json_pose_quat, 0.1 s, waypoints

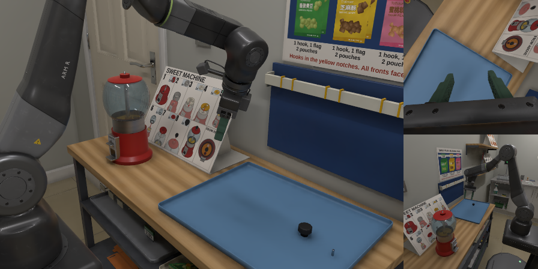R 558 -58 218, 1 35 -94, 79 58 22, 62. Base. Camera -74 -699 560, 61 70 -37, 75 -66 0
{"arm": {"position": [0.558, -0.058, 0.218], "rotation": [0.074, -0.431, -0.884, -0.162], "gripper": 0.062}, "base": [0.000, 0.000, 0.000]}

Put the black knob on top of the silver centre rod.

{"arm": {"position": [0.570, -0.135, 0.178], "rotation": [0.046, -0.306, -0.945, -0.106]}}
